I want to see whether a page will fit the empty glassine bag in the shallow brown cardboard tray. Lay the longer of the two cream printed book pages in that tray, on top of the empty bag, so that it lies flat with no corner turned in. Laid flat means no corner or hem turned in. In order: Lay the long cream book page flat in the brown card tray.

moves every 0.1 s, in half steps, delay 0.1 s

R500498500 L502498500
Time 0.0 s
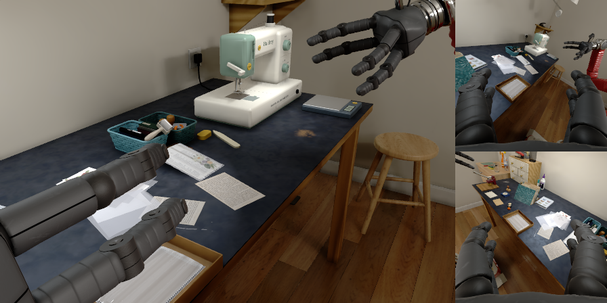C525 R549538410412542480472488595126t518426647i518574647m482574647r482426647e638584407 L475537299507521598595470500126t518574647i518426647m482426647r482574647e478597204

R494508506502500498500t500504500i500496500m500496500r500504500
R481524517509500493500t500507500i500493500m500493500r500507500
R463548531513500487500t500510500i500491500m500491500r500509500
R448570546520500481500t500510500i500490500m500490500r500510500
R438582553524500478500t500508500i500490500m500490500r500510500
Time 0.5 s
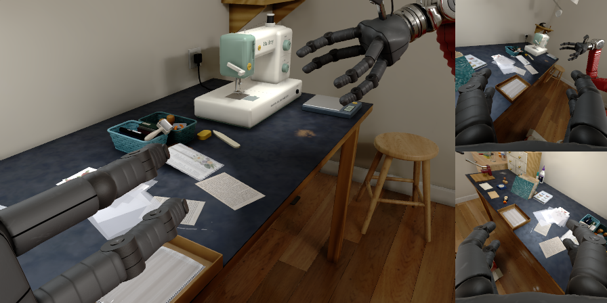C525 R543545415415549482471483594113t518435647i518565647m482565647r482435647e638582407 L475537299507521598595470500126t518574647i518426647m482426647r482574647e478597204

R435582555526500476500t500506500i500489500m500489500r500511500
R440574551524502478500t500505500i500489500m500489500r500511500 L500496498
R446564546524502478500t500506500i500489500m500489500r500511500
R451554540524500480500t500507500i500491500m500491500r500509500
R457548537522500482500t500508500i500496500m500496500r500504500e474456526
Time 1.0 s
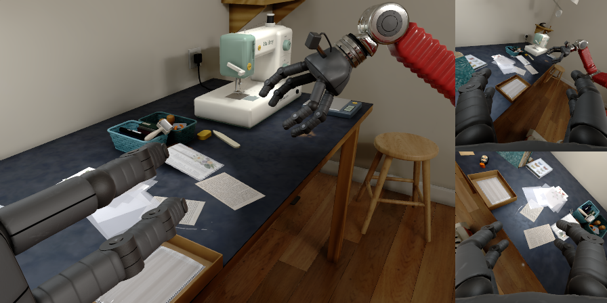C525 R528566428427568495466470589086t518446647i518548647m482548647r482452647e639569413 L475537299507521598595470500126t518574647i518426647m482426647r482574647e478597204

R459546537522502482500t500508500i500497500m500497500r500503500e450504520
R459542533522502482500t500501500i500492499m500492499r500508499e427540514
R455544535522500480500t500497500i500501500m500501500r500499500e415548511
R447556542528500474500t500499500i500501500m500501500r500499500e405538511
R438568549533500468500t500504500i500503500m500503500r500497500
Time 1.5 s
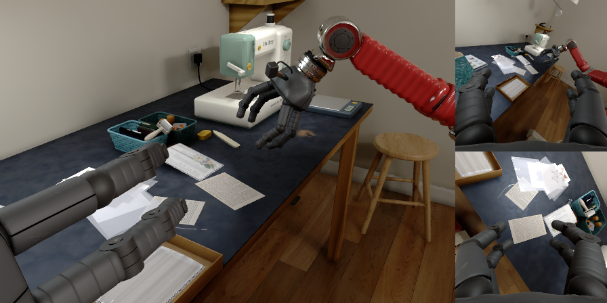C525 R517579438441580509459460582076t518451647i518543647m482543647r482457647e625570418 L475537299507521598595470500126t518574647i518426647m482426647r482574647e478597204

R436572549535502469500
R444570544532502472500
R455574537530500474500
R464570529524500478500
R476554518517500485500
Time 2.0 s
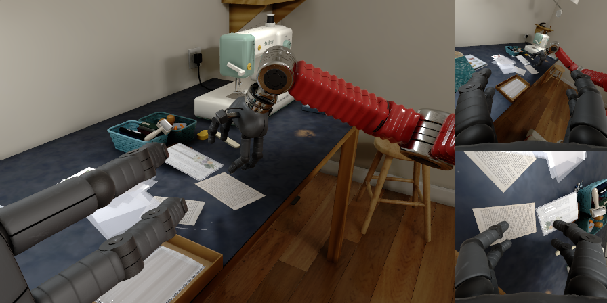C525 R502599450463587533447452570073t518456647i518545647m482545647r482456647e601576419 L475537299507521598595470500126t518574647i518426647m482426647r482574647e478597204

R487534511511500493500
R498514504
R500502500502502498500
R502498500
R502496500500500500500
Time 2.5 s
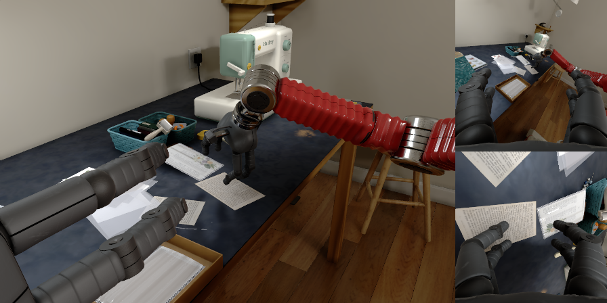C525 R500606453469587539445450567073t518456647i518545647m482545647r482455647e596578418 L475537299507521598595470500126t518574647i518426647m482426647r482574647e478597204

hold
hold
R500498498
hold
R500496498
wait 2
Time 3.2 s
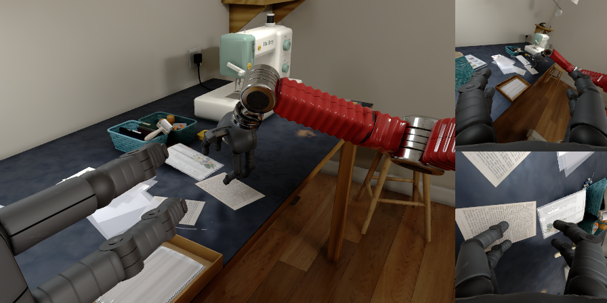C525 R500606453468587538445450567073t518456647i518545647m482545647r482455647e596578418 L475537299507521598595470500126t518574647i518426647m482426647r482574647e478597204

hold
R504514500
R508530501
R508536503
R504524502
R502516498
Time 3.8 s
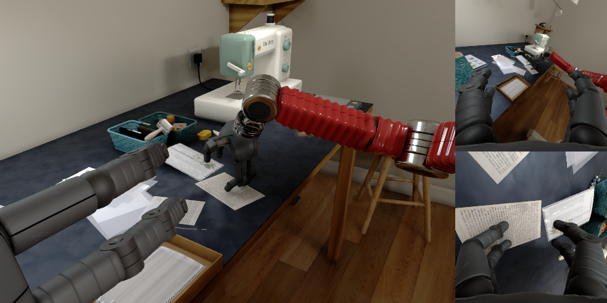C525 R501611453468587539445450567073t518456647i518545647m482545647r482455647e598580417 L475537299507521598595470500126t518574647i518426647m482426647r482574647e478597204

R500510498
Rt500498500
R500508500t500497500
Rt500496500
hold
Rt500495500r500498501
R506504494500494502500r500497501
R513502485502486502500t500494500
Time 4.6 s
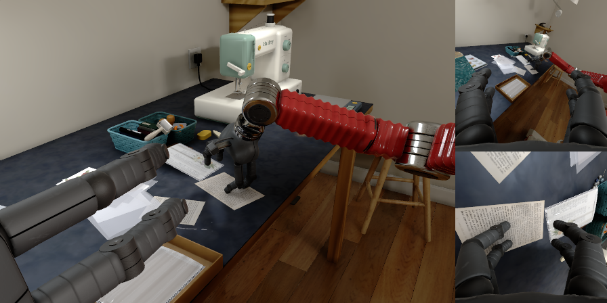C525 R501612453468587538445450567070t518458646i518545647m482545647r482457646e598581417 L475537299507521598595470500126t518574647i518426647m482426647r482574647e478597204

R522502476502476500500r500496500
R529502466500470500500t500494500r500495500
R533502464500466500500t500494500r500495500
R535502465500466500500t500494501
R535504463500464500500r500495500
